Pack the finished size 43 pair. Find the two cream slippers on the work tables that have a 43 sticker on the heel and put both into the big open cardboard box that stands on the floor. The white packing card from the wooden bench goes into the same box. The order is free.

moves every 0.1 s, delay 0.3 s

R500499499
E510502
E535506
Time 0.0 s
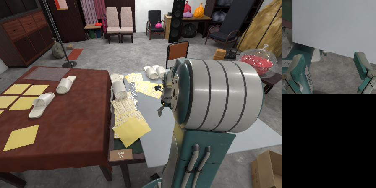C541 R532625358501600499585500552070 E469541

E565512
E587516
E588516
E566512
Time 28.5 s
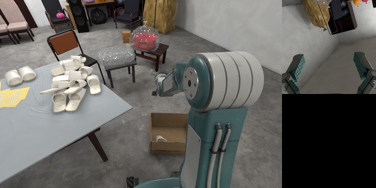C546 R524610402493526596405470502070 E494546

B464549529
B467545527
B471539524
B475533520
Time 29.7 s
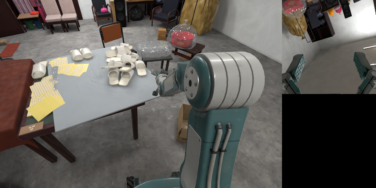C545 R526610402494526596405470502070 E494546

B511538521
B513544525
B514550530
B516555533
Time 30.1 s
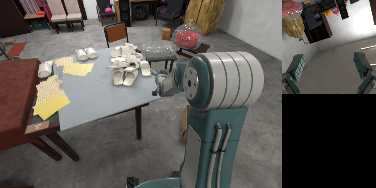C546 R524611402493526596405469502070 E494546

B517559535
B518562538
B518565540
B519568540
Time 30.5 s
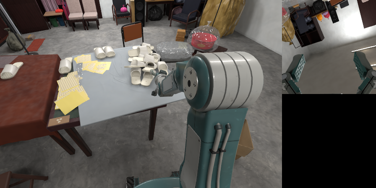C546 R523610402493526596405470502070 E494546

B519568540
B519568541
B518566540
B518563538
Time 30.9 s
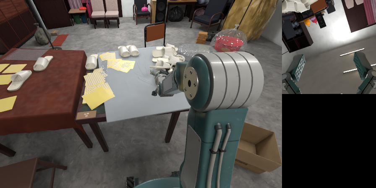C546 R524610402493526596405470502070 E494546

B517559535
B516554532
B514549529
B512543526
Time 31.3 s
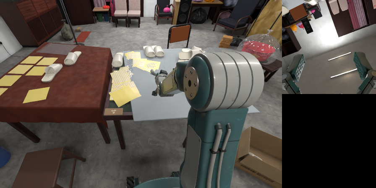C546 R525610402494526596405470502070 E494546

B510535522
B509527517
B507519512
B504511506
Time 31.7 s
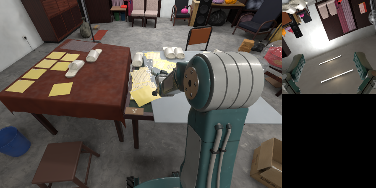C546 R525610402494526596405470502070 E494546

B502505502
B506505498
B515510495
B525517492
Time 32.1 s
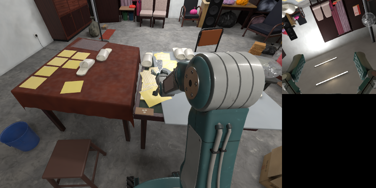C546 R526610402494526596405470502070 E494546

B533523490
B540528488
B546531486
B551534485
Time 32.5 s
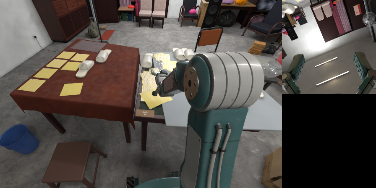C545 R524610402493526596405469502070 E494546

B555535484
B557536483
B556536483
B554536483
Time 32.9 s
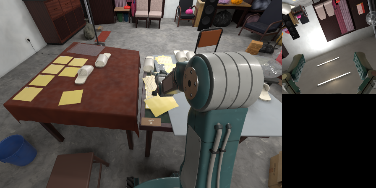C546 R524610402493526596405470502070 E494546

B552534484
B548532485
B542528487
B535523489
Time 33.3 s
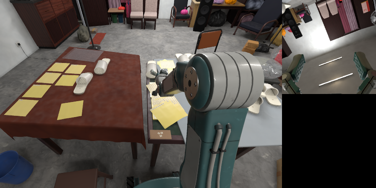C546 R525610402493526596405470502070 E494546

B527518492
B518512495
B509507497
hold
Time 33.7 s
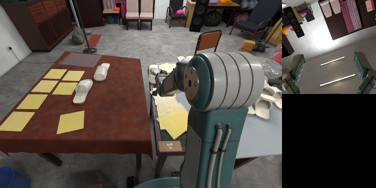C546 R525610402494526596405470502070 E494546

hold
hold
hold
R501500501
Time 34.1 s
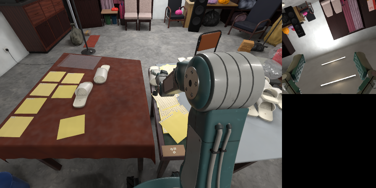C546 R525610402494526596405470502070 E494546

R503506513498501500500
R505514527496501500500
R507521540495501500500
R509526548494502499500
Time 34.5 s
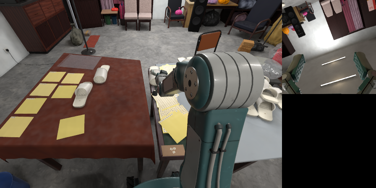C546 R525610403493526596405470502070 E494546

R510529552494502499500
R510528553495502500500
R510528553496502500500
R510528553497502500500
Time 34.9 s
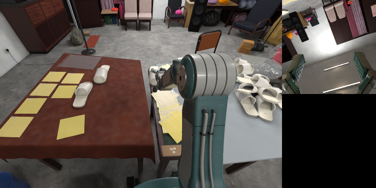C546 R527620419496533594405471506070 E494546

R510528553
R510527552500501500500
R509523544
R507517533501501500500
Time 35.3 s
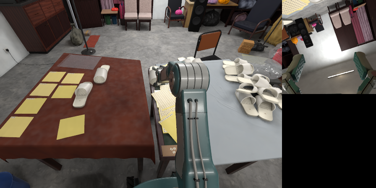C546 R531633442499539592405471511070 E494546

R504508518
hold
hold
R501498499501500500500
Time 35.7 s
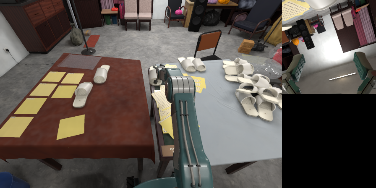C546 R535643461500540592405472512070 E494546

hold
hold
hold
hold
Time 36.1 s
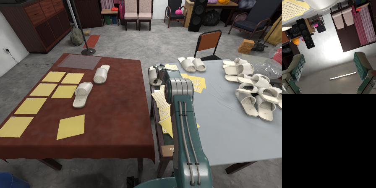C546 R535644463500539592405472512070 E494546

hold
R500497499
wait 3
R500502496501502506461
R498506493503505513500
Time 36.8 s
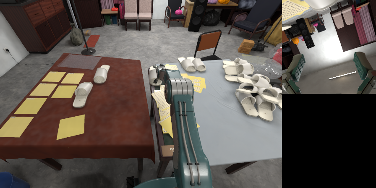C546 R535644463500539592405471512070 E494546

R497509490505507520500
R496511487506508524500
R497512486506508525500
R496513487506507525500
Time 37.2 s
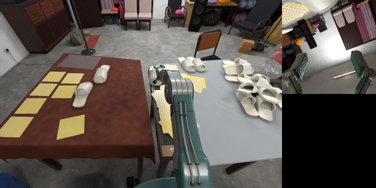C546 R535645461500537593408463515056 E494546

R497514488506507526500
R497515489506506526500
R498517492506506526500
R499520494505506527500
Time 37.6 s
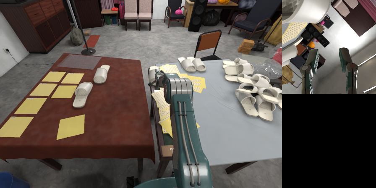C546 R533651456499528596430431519031 E494546

R499523497504506527500
R500523498503505526500
R500521499502504522500
R501516499502504517500
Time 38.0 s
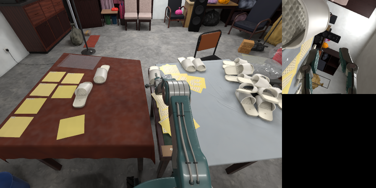C546 R532660453499520598464408518031 E494546

R500508499502502509500
R501502499501501503500
hold
hold
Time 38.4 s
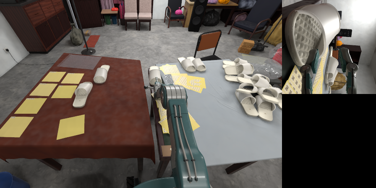C546 R531669453500516599497401516031 E494546

R500498505
R500499511500499500500
R500500516
R501501519
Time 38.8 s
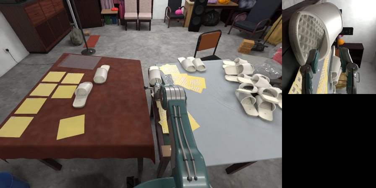C546 R531670453500515599500401515031 E494546

R501500521
R501500521499500500500
R501500518
R501500513
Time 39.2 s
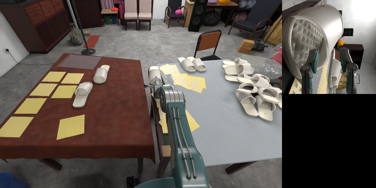C546 R531671460499515599500401515031 E494546

R501499506
R501498501
hold
hold
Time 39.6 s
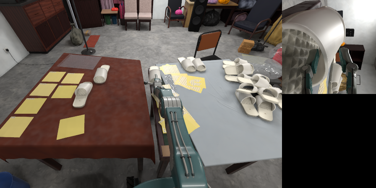C546 R532672468499516599500401516031 E494546

R500498499500500500469
hold
hold
R501498499
